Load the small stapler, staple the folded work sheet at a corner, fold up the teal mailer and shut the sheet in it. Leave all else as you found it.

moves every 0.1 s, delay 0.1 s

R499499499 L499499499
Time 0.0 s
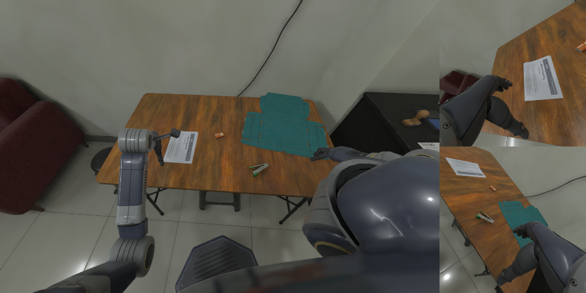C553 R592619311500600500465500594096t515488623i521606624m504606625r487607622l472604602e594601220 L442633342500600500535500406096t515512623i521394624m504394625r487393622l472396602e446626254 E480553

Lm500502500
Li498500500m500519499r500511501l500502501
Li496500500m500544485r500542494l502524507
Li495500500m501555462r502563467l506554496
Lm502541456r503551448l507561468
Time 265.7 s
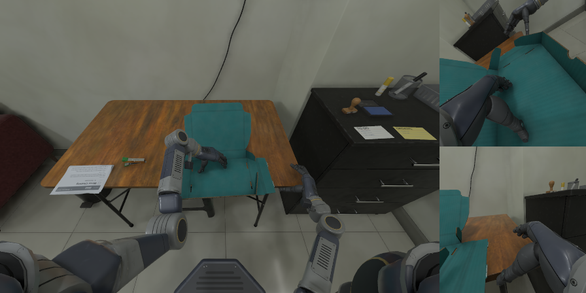C548 R576654340454560565551457575096t515488623i521606624m504606625r487607621l472605602e542631226 L495656354507600498403506477096t515515620i521395624m504394625r487393621l472395602e466622280 E500548

R480509500
R478500499499500499500 Lm499502501
R482488500498500495500
R486479502497499490500
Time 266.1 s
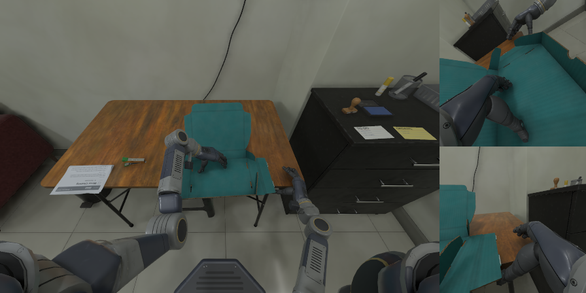C548 R569655340457563565549457575096t512488623i521606624m504606625r487607621l472605602e540630221 L495656354507600498403506477096t514515620i521395624m504394625r487393621l472395602e467622280 E500548

R487474502496498487500
R485472503496498486500t505499500e497499497
R483473503496499486500t507499500
R481474502495499486500t508499500
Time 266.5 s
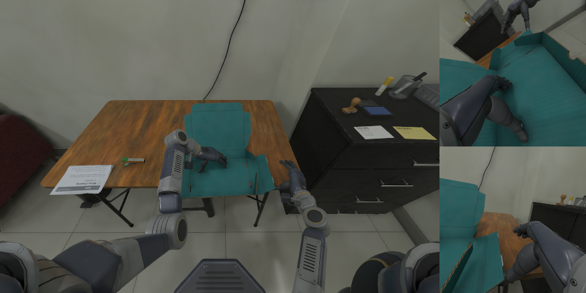C548 R564643340470574559537452579096t511488623i521606624m504606625r487607621l472605602e539629220 L495655355507600498403506477096t514516620i521395624m504394625r487393621l472395602e466622280 E500548

R477477502495499485500
R475480502495500484500t508499500
R473483502494500484500 Lm499501501
R473486502495500485500
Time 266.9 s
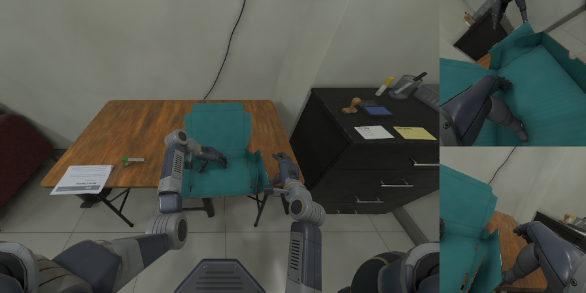C548 R554635341488584552524451584096t516487622i521606624m504606625r487607621l472605602e539629220 L495655355507600498403506477096t514516620i521395624m504394625r487393621l472395602e467622280 E500548

R473489501496500487500
R472492501496500489500t503501500e501502505 Lt499501500
R471495501497501491500e502502506
R473496500498501492500t503501500
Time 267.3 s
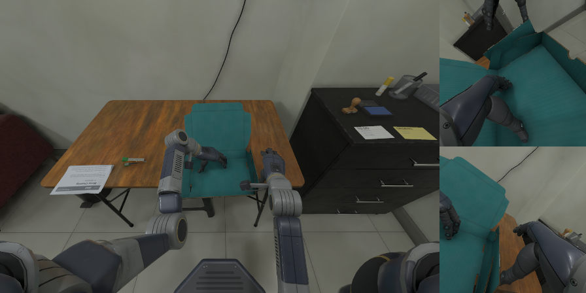C548 R544631341502588548516452587096t517487622i521606624m504606625r487607621l472605602e540630222 L495656354506600498403506477096t514516620i521395624m504394625r487393621l472395602e467622280 E500548

R483498500499500495500t505502500
R494500500
Rt506502500 Lm500501502
Rt505502501
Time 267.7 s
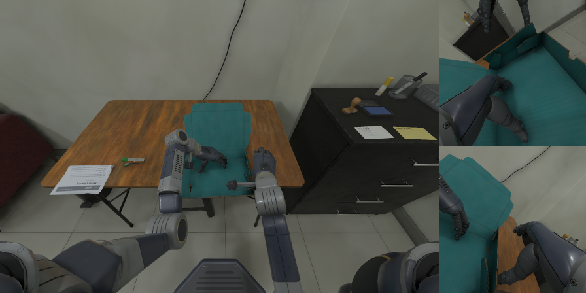C548 R539631340507588547513453587096t516489622i521606624m504606625r487607621l472605602e542631224 L495656355506600498403506477096t514516620i521395624m504394625r487393621l472395602e467622280 E500548

Rt504503501
hold
R503501501500500501500t505502500
R516503501501501506500
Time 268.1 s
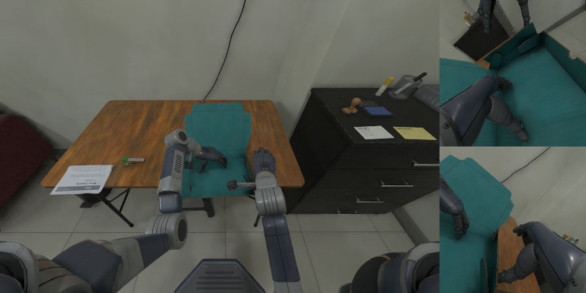C548 R539630340507588547513453587096t517491623i521606624m504606625r487607621l472605602e542631224 L495655355507600498403506477096t514516620i521395624m504393626r487393621l472395602e467622280 E500548

R529505501503501510500 Lt499501499
R534508500504500512500t501500500 Lm499502501
R535510500505500513500 L498508497
R535513500505501515500 L498495497
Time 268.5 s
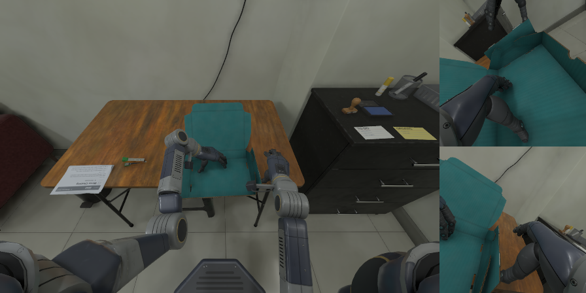C548 R553634341492585551522451585096t520492623i521606624m504606625r487607621l472605602e540629220 L495655354506600498403506477096t514515620i521395624m504393625r487393621l472395602e467622280 E500548

R532509499505502515500 L496479496
R526486499504501511500t498500500 L487465494t501499502m500501500
R518465498502499505500t496498501 L476461488t502497503m501499499
R507461499500496500500t496497500 L467464484500499500500
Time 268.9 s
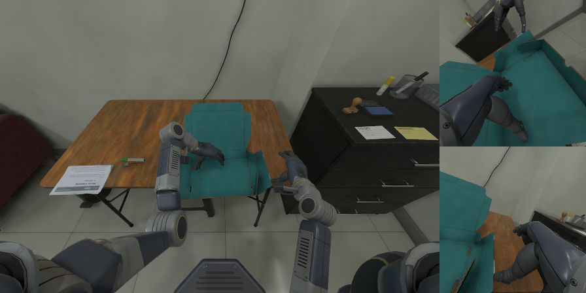C548 R563631340479580556530451582096t519492623i521606624m504606625r487607621l472605602e541630221 L490645352505600496403504477096t514515621i521395624m503395626r487393621l472395602e466621280 E500548

R497468500499491497500t497497500 L463470482501496499500t501498501
R489483502498486495500 L467480480502490497500e496508489
R484498502497484494500t499499500 L474488479503485495500
R482505502497483494500 L481494480503483494500
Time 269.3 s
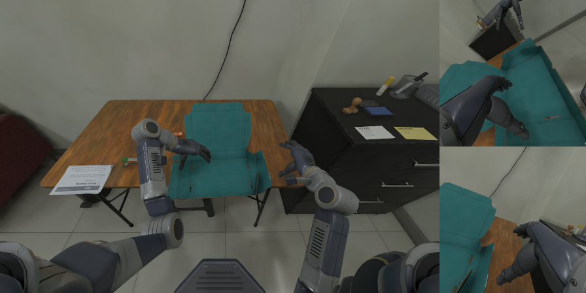C548 R560621341474584549511452587096t515488623i521606624m504606625r487607621l472605602e551633232 L475633343509600501407509464096t515513623i521395624m504394625r487393621l472395602e464624275 E500548

R482507501498482494500 L485498482503483495500
R482508502498482494500 L488501483504483495500
R481508502498483494500 L490502484504483494500
R481507502497483493500 L490502484504483494500
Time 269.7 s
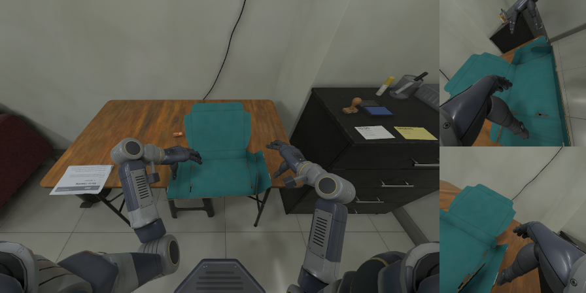C548 R552624342471588538482456588096t515488623i521606624m504606625r487607621l472605602e556634238 L470633336517598510421520441096t515513623i521395624m504394625r487393621l472395602e461631260 E500548

R481507502497482493500 L489502484504483495500
R481507502498482494500 L490503484504483495500
R481507502498483494500 L490503484504483495500
R481507501497483494500 L490502484504483495500
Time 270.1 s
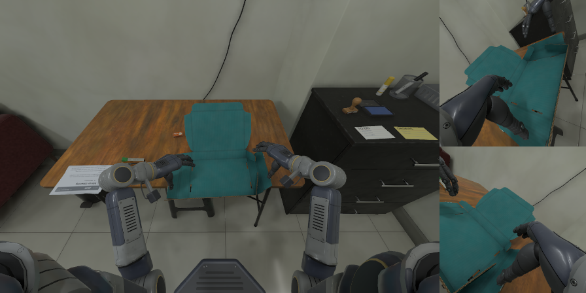C548 R543628342471592526455463581096t515488623i521606624m504606625r487607621l472605602e562634247 L465634330520596521441529424096t515513623i521395624m504394625r487393621l472395602e453634239 E500548

R481507501497483494500 L490502484504483494500
R481508502498483494500e516494520 L491502485504483494500
R481507503498483494500 L491502486504485495500
R482507502498483494500 L493501488503488496500
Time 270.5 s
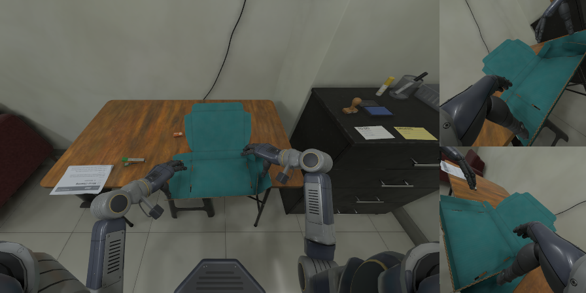C548 R536631343474595516434470569096t515488623i521606624m504606625r487607621l472605602e567632253 L462634325521593531462537415096t515513623i521395624m504394625r487393621l472395602e444631221 E500548

R481508502498483493500 L495501491502490497500
R481508502497483493500 L498500495
R480507502497482494500 L499500498501499500500
R480507502498482494500 L500500499
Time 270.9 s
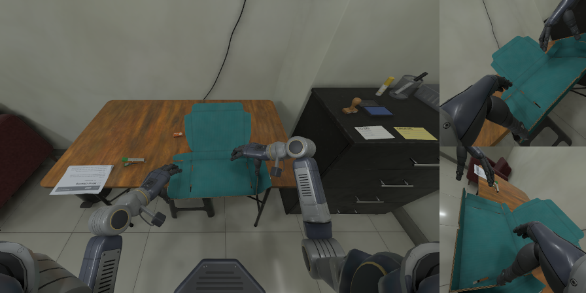C548 R527635344482598505413482547096t515488623i521606624m504606625r487607621l472605602e573627267 L460635322521591536474541412096t515513623i521395624m504394625r487393621l472395602e440626209 E500548

R480507501498483494500 L500501499500500500500
R481508501498483494500 L500500499
R481512502498484494500
R483520504498486495500
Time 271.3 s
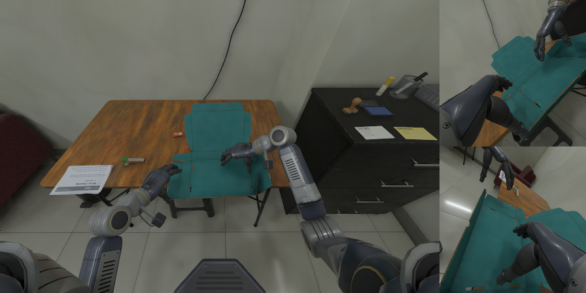C548 R518640345492600498403493523096t515488623i521606624m504606625r487607621l472605602e574621278 L460635322521591536474541412096t515513623i521395624m504394625r487393621l472395602e440626209 E500548

R487527505498489496500
R493528505499494498500
R498524504
R501518501
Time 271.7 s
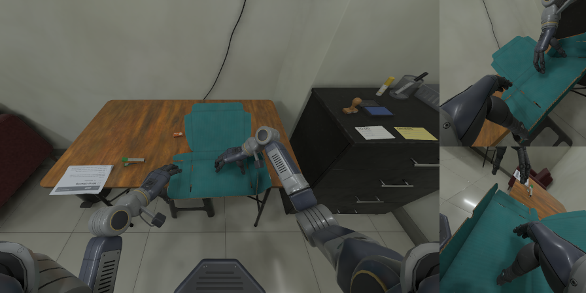C548 R515652347496600495401497512096t515488623i521606624m504606625r487607621l472605602e572620282 L460635322521591536474541412096t515513623i521395624m504394625r487393621l472395602e440626208 E500548

R501513500
R500511500
R500509499
R500509498
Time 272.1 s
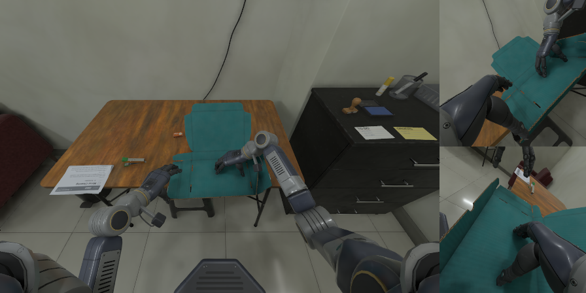C548 R515655348495600496401496512096t516487623i521606624m504606625r487607621l472605602e571621281 L460635322521591536474541413096t515513623i521395624m504394625r487393621l472395602e440626209 E500548

hold
R501509499
Rt499502501m500502501
Rm499502501
R501509498t499503501
hold
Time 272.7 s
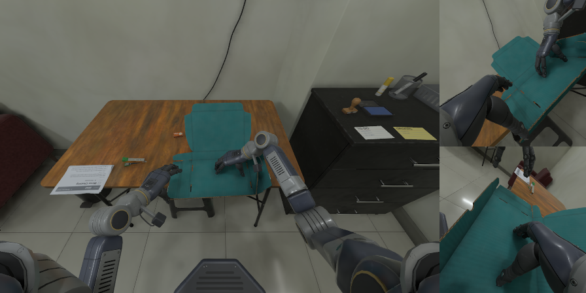C548 R515655348495600496401496512096t516487623i521606624m504606625r487607621l472605602e571621282 L460635322521591536474541413096t515513623i521395624m504394625r487393621l472395602e440626210 E500548

L500500501
Rt499503501
Rm499502501
Rt498503501
hold
Rt498503501m499503500
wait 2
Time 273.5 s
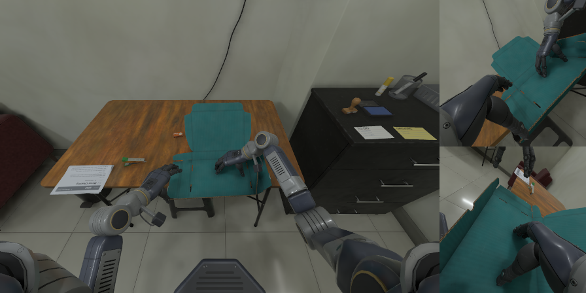C548 R515655348495600496401496512096t515487623i521606624m504606625r487607621l472605602e571621282 L460635322521591536474541413096t515513623i521395624m504394625r487393621l472395602e440626210 E500548

Rm498503500
hold
Rt498504501
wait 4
Rt499504501 L500516502
L500529505
L501528512
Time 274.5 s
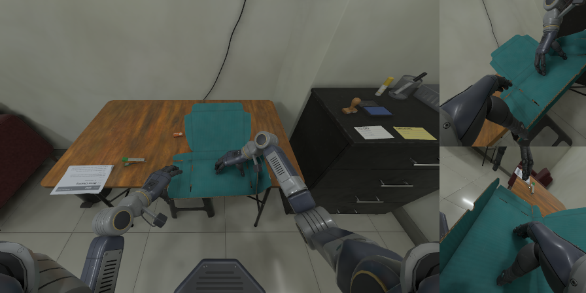C548 R515655348496600496401496512096t515487623i521606624m504607625r487607621l472605602e571621282 L460641323521591536474541412096t515513623i521395624m504394625r487393621l472395602e439625209 E500548

L501520519500499500500
L500505526500495500500
L501493531500491500500
Rm500502500 L507489531500488500500
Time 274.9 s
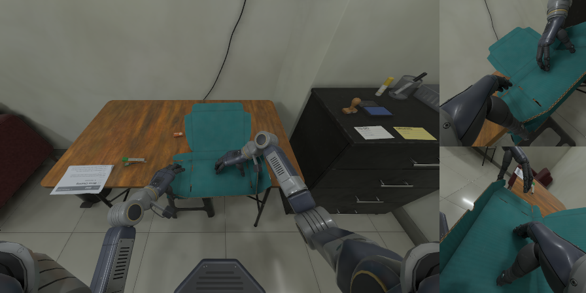C548 R515655348496600496401496512096t515487623i521606624m503607625r487607621l472605602e571621282 L460645332519591537478540411096t515513622i521395624m504394625r487393621l472395602e441628215 E500548

Rt499505501 L514489528500487500500t500499501
Rm500502501 L523491522500487500500
L530495514500486501500t500498501
L532500501500485501500
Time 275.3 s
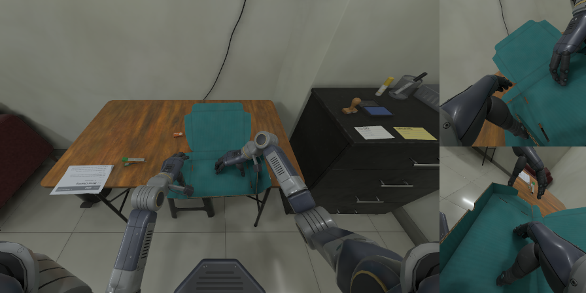C548 R515655348496600496401496512096t515487622i521606624m504607625r487607621l472605602e571621281 L467641343512591539496540408096t515513623i521395624m504394625r487393621l472395602e446633227 E500548

Rt498506501 L530504491501486500500
Rm499501500 L522506485501487500500
Rt498507502 L513506485500490500500
L498500499500499500500t501501500
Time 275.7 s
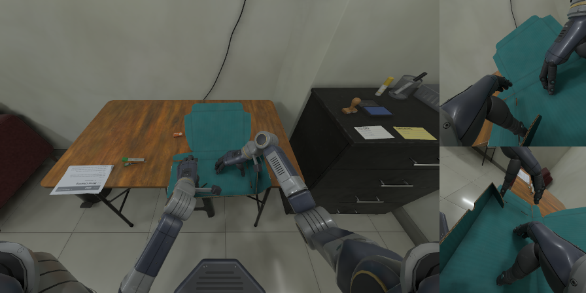C548 R515655348496600496401496512096t515488623i521606624m504608625r487607621l472605602e571621282 L479643338502591541515541410096t515511623i521395624m504394625r487393621l472395602e443633229 E500548

L484493514500508500500
Rt499505501m499500501 L474485517500511499500
Rt498505500 L471479514499511500500
Rm499500501 L470480512495509502500t500501500
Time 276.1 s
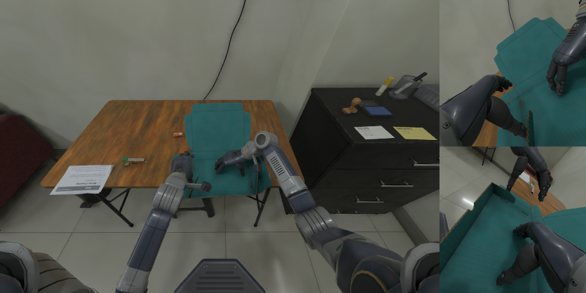C548 R515655348496600496401496512096t515487622i521606624m504607625r487607621l472605602e571621281 L470637344508591540502540408096t515512623i521395624m504394625r487393621l472395602e447633231 E500548

L471486511489508503500
Rt498505501 L473491511485506504500
Rm499499501 L474495512483504505500
Rm499498501 L476498513482503506500
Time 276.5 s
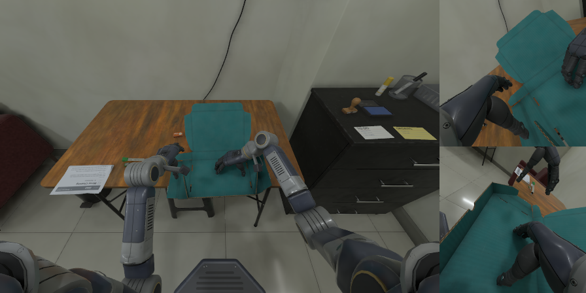C548 R515655348496600496401496512096t515487622i521606624m504607625r487607621l472605602e571621281 L458633348506598519492520402096t515512623i521395624m504394625r487393621l472395602e455633251 E500548

L480498515481503505500e513486558
L484498518481502504500
L489498522481501504500
L493498525481501504500
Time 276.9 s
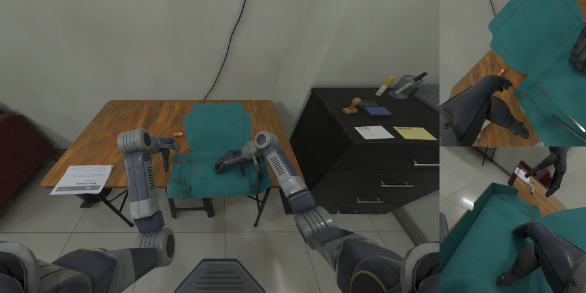C548 R515655348496600496401496512096t515487622i521606624m504607625r487607621l472605602e571621281 L450632355499599490488490401096t515512623i521395624m504394625r487393621l472395602e459625276 E500548

L497498527481500503500
Rm499498500 L499498528482500503500
L500501527483500503500
L500511519486500502500
